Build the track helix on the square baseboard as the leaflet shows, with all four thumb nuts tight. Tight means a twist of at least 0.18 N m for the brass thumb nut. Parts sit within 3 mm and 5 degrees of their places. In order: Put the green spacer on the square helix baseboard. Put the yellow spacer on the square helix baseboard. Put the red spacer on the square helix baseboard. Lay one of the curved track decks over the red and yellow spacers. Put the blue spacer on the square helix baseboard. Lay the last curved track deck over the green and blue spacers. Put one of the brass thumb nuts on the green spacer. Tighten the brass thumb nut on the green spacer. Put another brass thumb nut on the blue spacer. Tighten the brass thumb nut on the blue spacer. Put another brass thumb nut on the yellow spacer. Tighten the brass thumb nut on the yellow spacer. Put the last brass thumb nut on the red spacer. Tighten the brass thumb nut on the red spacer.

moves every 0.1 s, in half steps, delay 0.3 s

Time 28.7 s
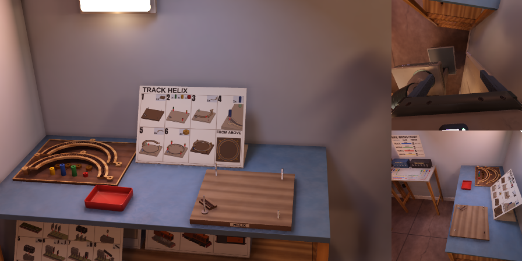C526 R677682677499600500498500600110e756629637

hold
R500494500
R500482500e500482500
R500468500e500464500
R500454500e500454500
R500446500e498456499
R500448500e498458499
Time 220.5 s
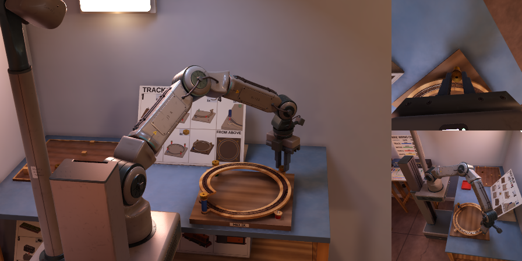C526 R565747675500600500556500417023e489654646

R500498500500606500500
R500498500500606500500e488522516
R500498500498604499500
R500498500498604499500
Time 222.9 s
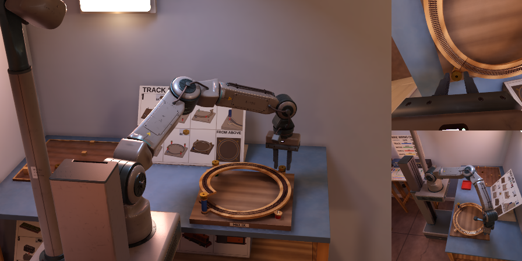C526 R565747675500600499401500513032e484665653

R499500502500386500500
R501498498502386501500e509482487
R500500497500388503500
R500500500500388500500
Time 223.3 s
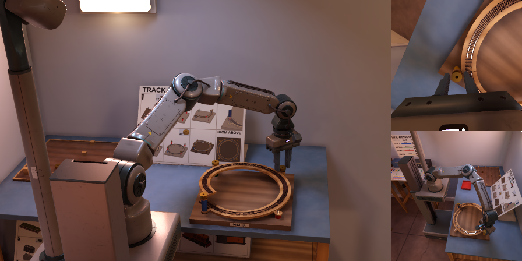C526 R565747675501600499424500435032e485660651

R502500501500386500500
R500500500500386500500
R500500500500388500500e512482484
R499500502500388500500
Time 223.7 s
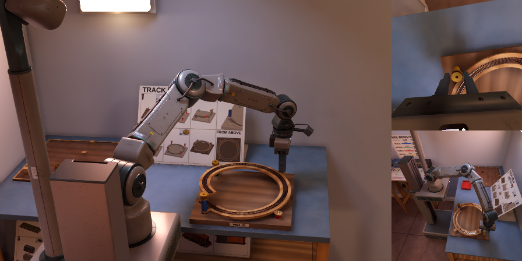C526 R565747675501600500497500400032e488657648

R500500500500386500500
R500500500502386501500e516486482
R498498499502388501500
R499500502500388500500
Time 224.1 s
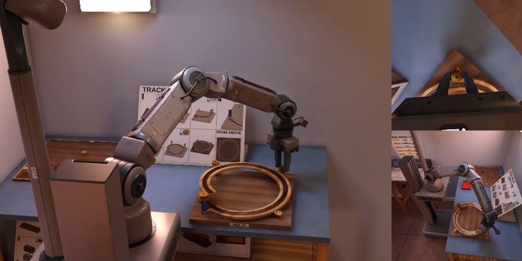C526 R565747675501600500572499431032e491653643

R500500500500388500500
R500500500500386500500
R500498500500386500500
R500498500500388500500e517492480
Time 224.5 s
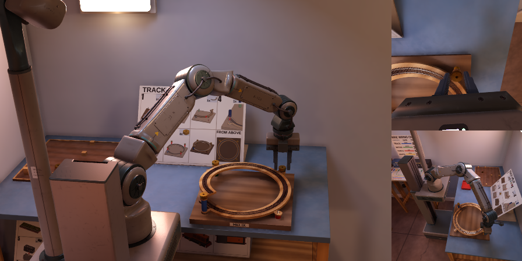C526 R565747675500600501600500508032e495650639

R500500500500388500500
R498500499500388500500
R498500499502388501500
R500500500502388501500e518498479
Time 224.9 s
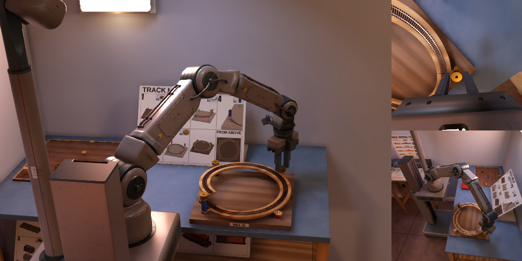C526 R565747675500600500561500579032e499648634

R502500501500412500500
R500500500500456500500
hold
hold
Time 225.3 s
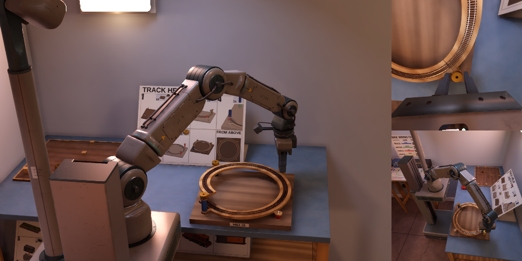C526 R565747675499600500484500599032e502647630

R499500502500500500486
hold
hold
hold
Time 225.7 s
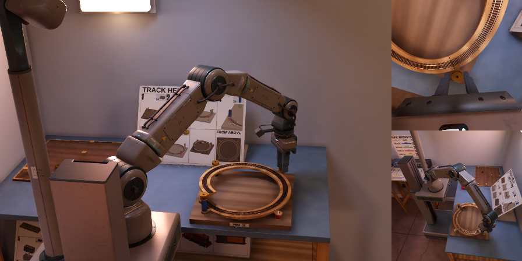C526 R565747675499600500473500596032e503647629

R500498500500526500500
R500498500500570500500
R500500500500602500500
R500498500500612500500
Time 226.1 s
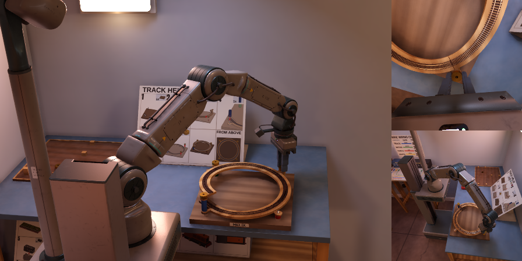C526 R565747675499600500480500598023e503647630

R500498500498612499500
R500498500498612499500e477510530
R500498500498614499500
R500498500498614499500
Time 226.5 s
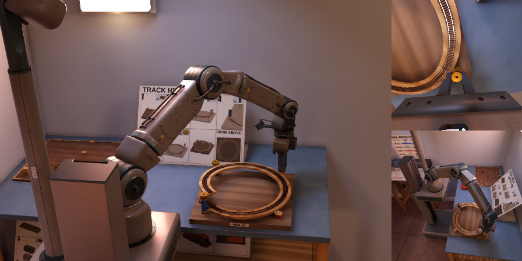C526 R565747675500600501555499583023e499647634

R500498500500612500500
R500498500500612500500
R500498500498614499500e479516527
R500498500498614499500
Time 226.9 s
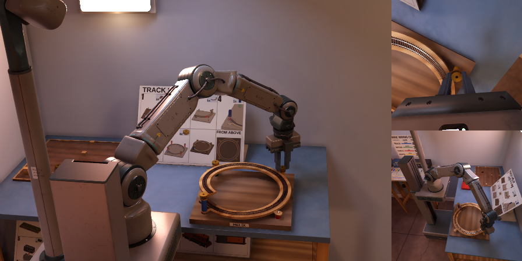C526 R565747675500600501599500515023e495650639

R500498500498612499500
R500498500500612500500
R500498500500614500500e483520522
R500498500498614499500
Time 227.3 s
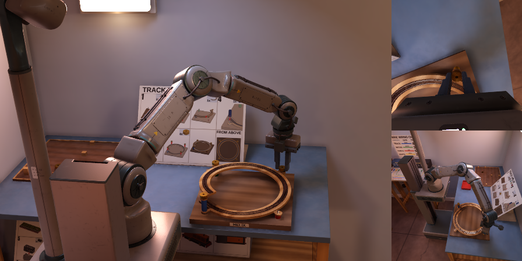C526 R565747675500600500577500436023e491653644

R500498500498612499500
R500498500498612499500
R500498500498614499500
R500498500498614499500e487524518
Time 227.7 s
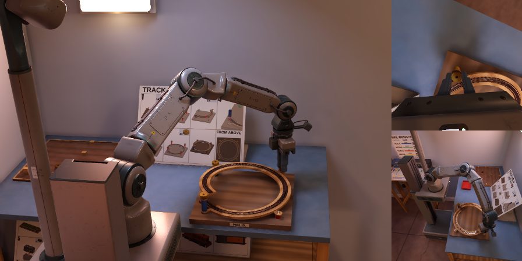C526 R565747675500600500504500400023e487657648

R500498500500612500500
R500498500500612500500
R500498500500612500500
R500498500498614499500e491522513
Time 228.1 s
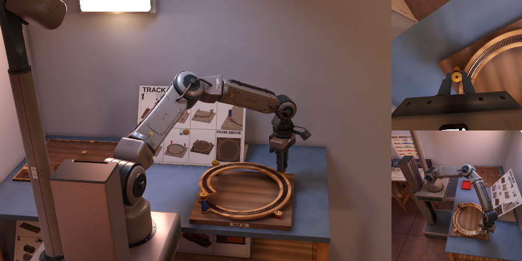C526 R565747675500600500429500430023e485661651

R500498500498614499500
R500498500500612500500
R500498500500588500500
R500498500500544500500e495510506
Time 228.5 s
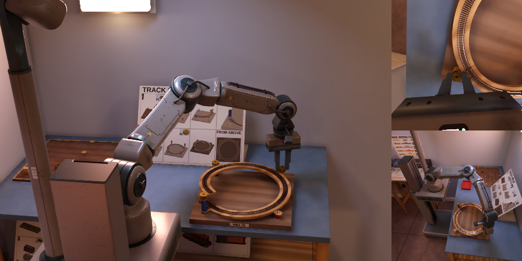C526 R565748675499600499400499506023e483665654

hold
hold
hold
R500498500500500500514
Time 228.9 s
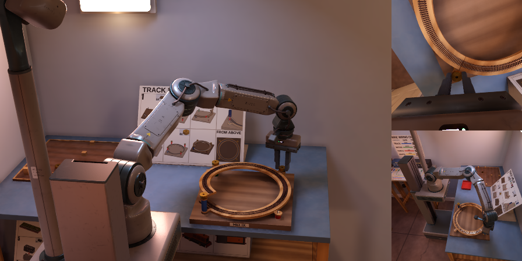C526 R565748675499600500411499545023e483667655

R500498500500500500509
hold
hold
R500500500500476500500
R500500500500434500500
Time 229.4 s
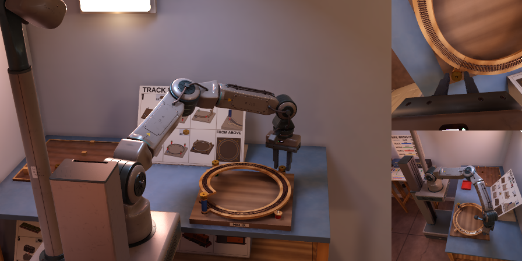C526 R565747675499600500411499545032e483667655

R501500498500406500500
R501500498500396500500e502484491
R498500499500394500500
R497500500500392500500
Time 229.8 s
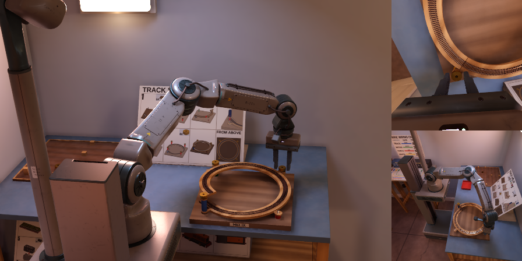C526 R565747675499600499401499515032e484665653

R500498500500394500500e506482490
R501500498500394500500
R500500500502394501500
R500500500502394501500e510484488
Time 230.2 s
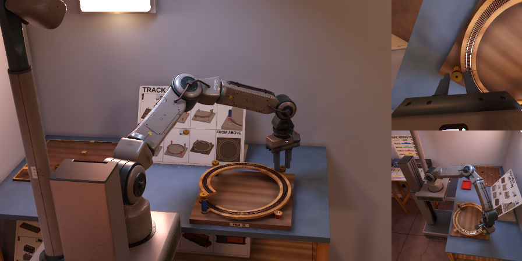C526 R565747675500600499420500440032e485661651

R500498500500394500500
R500500500500392500500
R500500500500394500500
R500498500500394500500
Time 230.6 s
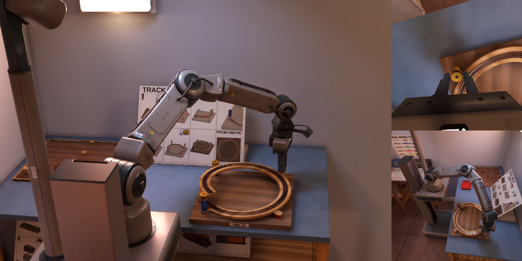C526 R565747675501600500485500401032e487657649

R499500502500394500500e512486484
R500500500500394500500
R500500500500394500500
R500498500500394500500
